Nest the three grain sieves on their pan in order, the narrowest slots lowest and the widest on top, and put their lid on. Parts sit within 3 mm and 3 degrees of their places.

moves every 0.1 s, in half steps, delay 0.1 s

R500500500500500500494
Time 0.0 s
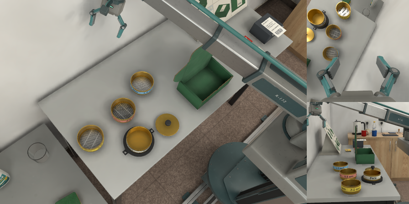C563 R477703425473590467406484531096e513659433

R509512495501506498500
R521528486501516496487
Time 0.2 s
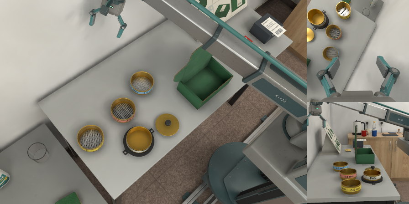C563 R477703425473590467406484531096e513658433

R533548478503528493500
R542558473505538491491
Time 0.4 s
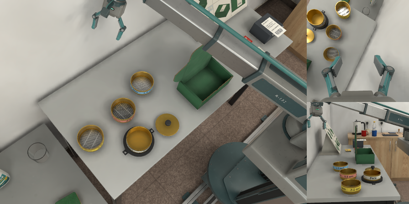C563 R478705424473591468408485535083e514660432

R547564471506544489500
R545562472505546491493
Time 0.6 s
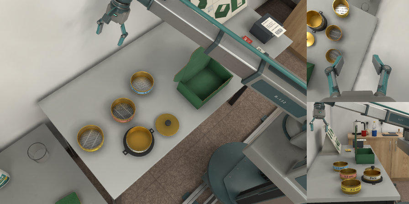C563 R482710422472592472411487544076e518663428

R542560473505548491500
R541558474503548493494
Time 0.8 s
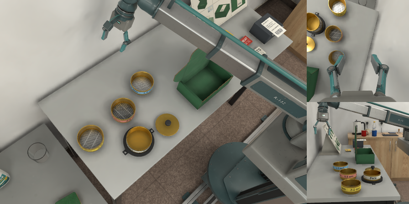C563 R485715419472593477417488555071e522667423

R541556474505548494500
R541556474504548495494
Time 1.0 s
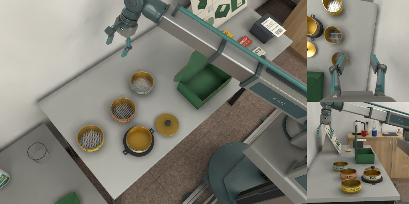C563 R488720417471594482425490566066e526671419

R540554476504550495500
R539554477502550497494
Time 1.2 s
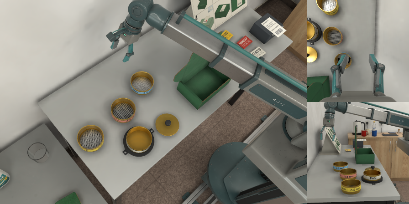C563 R492724415470594487434490575060e530675414

R539554477501550498500
R538554474503548500493
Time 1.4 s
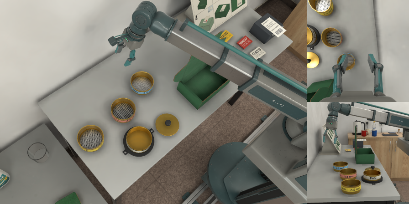C563 R495728413469595491445490583055e534679410

R540554473500548500500
R541556474499550502493
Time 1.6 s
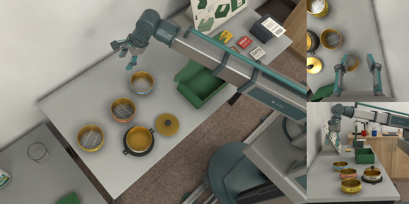C563 R498733411469595496457489589049e537682406

R542558473496550502500
R542560473493548502491
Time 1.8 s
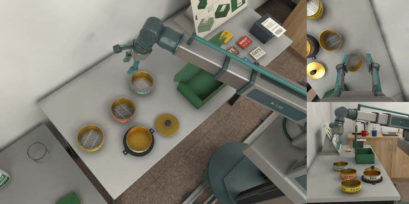C563 R501737409468595500469490595043e541686402

R545564469489546501500
R548568469486546502493
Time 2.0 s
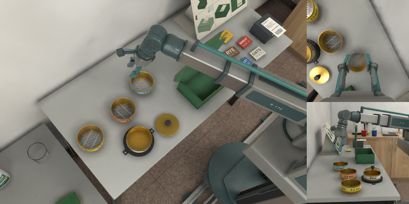C563 R504742407468595502482491598035e545691398

R552576467486542502500
R553584466489534501500
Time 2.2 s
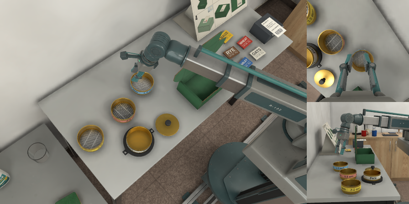C563 R508747405468595503495495600031e549695395

R548584469492522501500
R536576475
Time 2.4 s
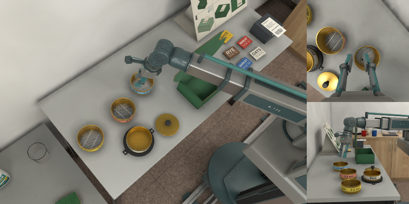C563 R512754402467594503504498600031e553701393

R522556485
R512532492
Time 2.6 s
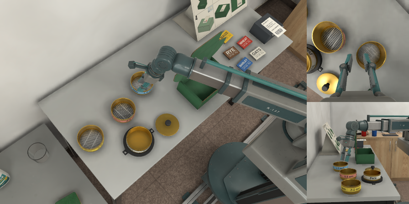C563 R515760400467594503507500600031e557706391

hold
hold
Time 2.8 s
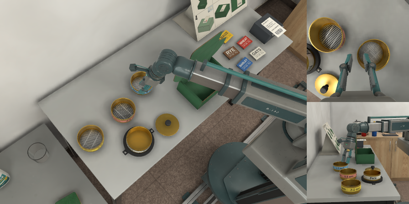C563 R516763400467594502507500600031e558709390

hold
R500504500
R499514502
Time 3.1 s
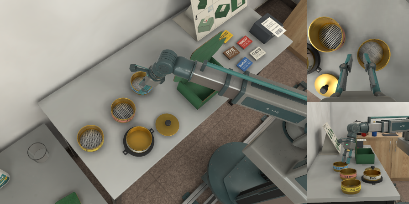C563 R516763399467594502507500600031e558709390

R498528503500500500496
R498540503
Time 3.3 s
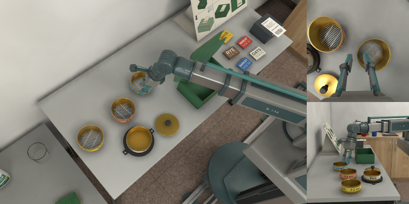C563 R516763399467594502507500600031e558710390

R499546502
R499542502
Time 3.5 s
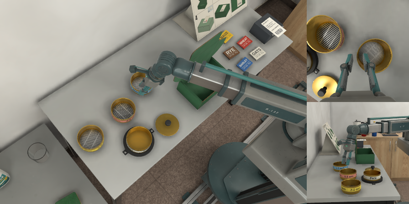C563 R516766400467594502507500600027e558712390

R500534500
R500522500
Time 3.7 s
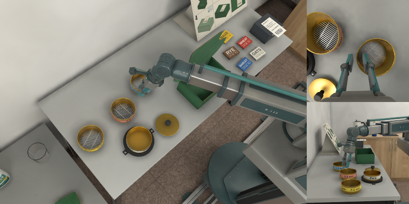C563 R516770400467594502507500600027e558715390

hold
hold
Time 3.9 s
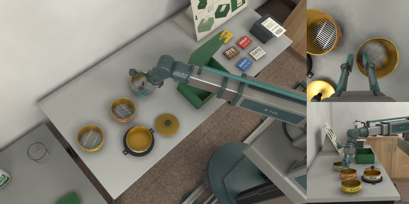C563 R516772400467594502507500600027e558717390

R500502500500500500473
hold
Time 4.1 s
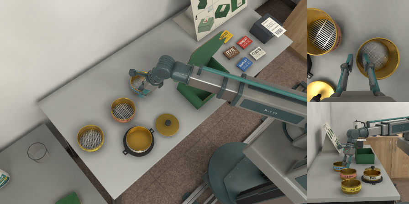C563 R516773400467594502507500600027e558717390

hold
hold
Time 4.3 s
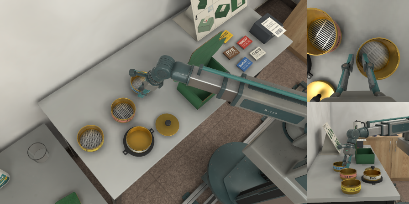C563 R516773400467594502507500600018e558718390

hold
R500500500
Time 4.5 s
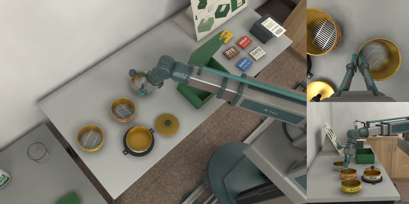C563 R516773400467594502507500600004e558718390

hold
hold
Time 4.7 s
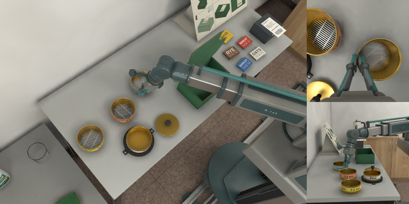C563 R516773400467594502507500600004e558718390

R500476497
R502450488
R502422466500494500500
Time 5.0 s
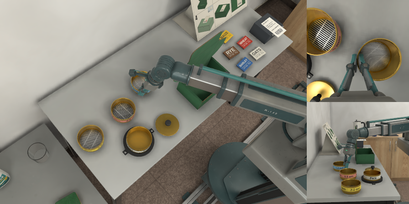C563 R516772400467594502507500600004e558717390

R504410437500488500500
R504422406498482499500
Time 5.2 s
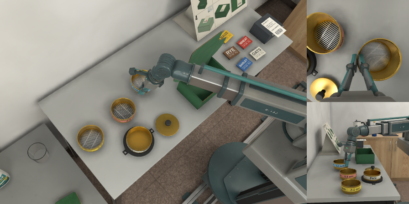C563 R516767398467594502507500600004e558713389

R505442381500478497500
R505466366498474499500
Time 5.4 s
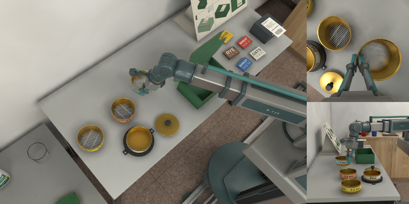C563 R516760392467595500502500600004e558707384

R506480359498472499500
R507490354497472500500
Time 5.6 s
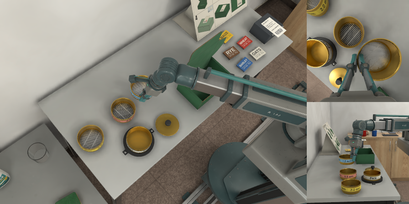C563 R516757382468595498496500600004e559704377

R508494353497472500500
R508496353497472500500
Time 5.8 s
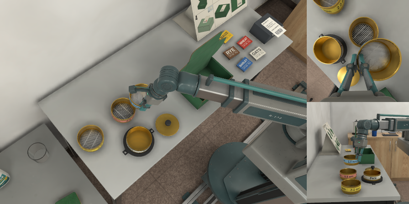C563 R517756370469595495488501599004e559703369

R507496354497474500500
R506500359497476500500
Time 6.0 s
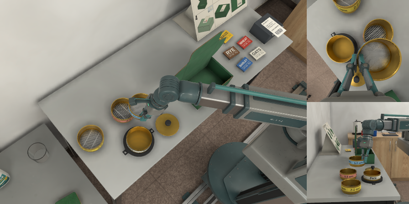C563 R517755359469595493481501598004e560703361

R507508367499478502500
R505520391499484502500
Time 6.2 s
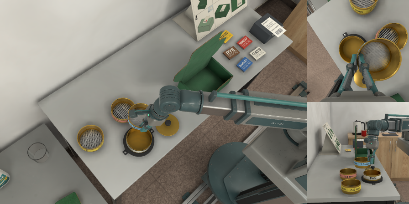C563 R518755347470595490474502597004e560703352

R504526421
R502522456
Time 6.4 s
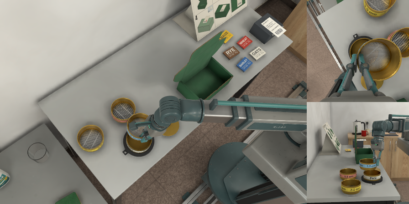C563 R518756337470595488469502595004e560704345

R501512480500498500500
hold
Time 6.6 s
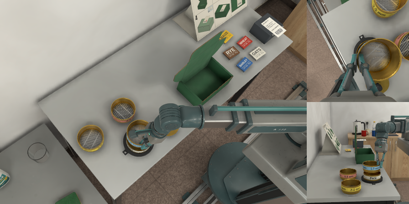C563 R518759333470595487468502595004e560706342

hold
hold
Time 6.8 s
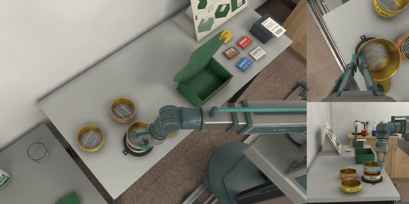C563 R518759332470594487467502594004e560706341

R502508501
R502514501
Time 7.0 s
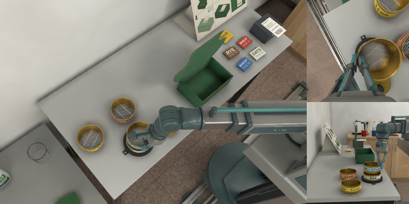C563 R518759332470595487467502594004e560706341

R502520501
R500522500
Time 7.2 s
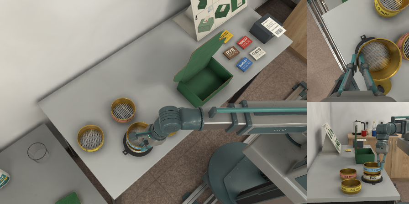C563 R518761332470595487467502594004e560707341

R500518500
R500514500
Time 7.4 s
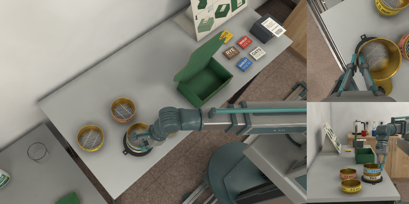C563 R518762332470595487467502594004e560709341

R500508500
R500506500500500500521
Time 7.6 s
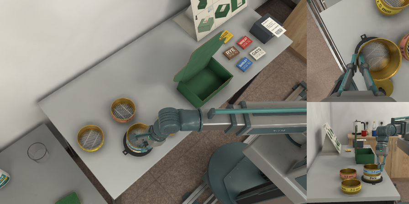C563 R518763332470595487467502594004e560710341

hold
hold
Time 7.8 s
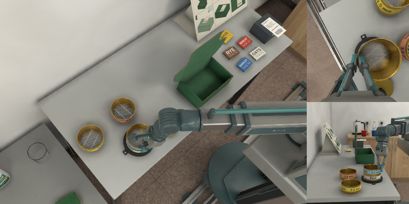C563 R518764332470594487467502594004e560710341

hold
hold
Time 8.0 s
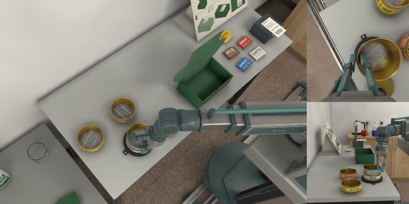C563 R518764332470595487467502594020e560710341

hold
hold
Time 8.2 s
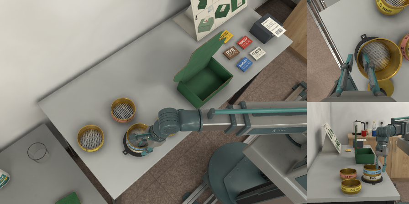C563 R518764332470595487467502594027e560710341

hold
R496474502
R485450506
R457430519499502502500
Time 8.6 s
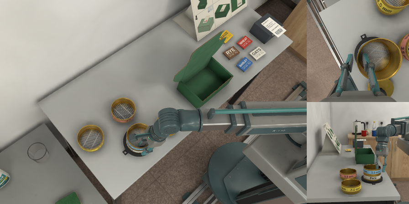C563 R518763332470595487467502594027e560710341

R425430532499504504500
R394450546499508507500
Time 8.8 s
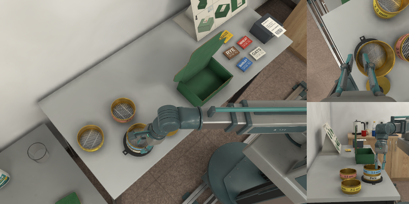C563 R516758333470594487467502594027e558705342

R375476554501510508503
R366498559500512510500
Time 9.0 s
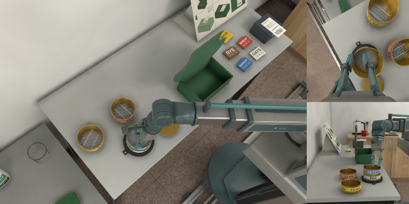C563 R509753336468594487469502595027e552702344

R363512559500514510500
R362518561498514512500
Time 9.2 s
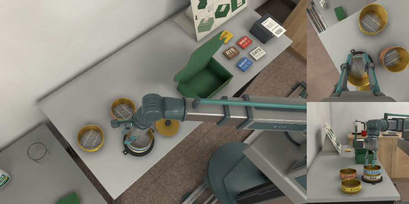C563 R499752340466593488471501596027e543701347

R363522559500514513500
R366528559500512513500
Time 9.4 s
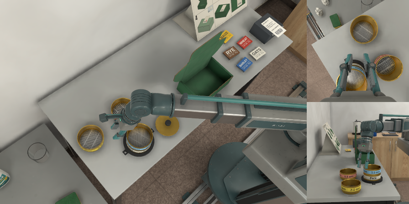C563 R488754345463592489475501597030e534703351

R374532555500510510500
R398538544499508507500
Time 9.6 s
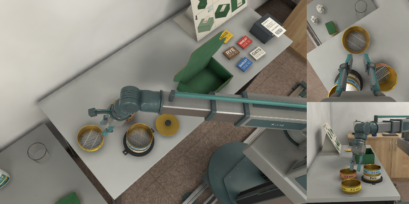C563 R477756350459591491479501598030e525705354

R428542532
R459532519
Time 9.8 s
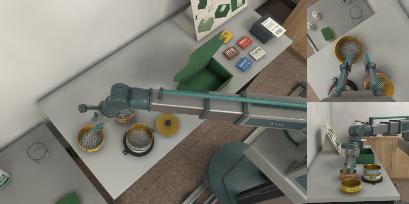C563 R468759354457590491481500598030e517708358

R481518508500502503500
hold
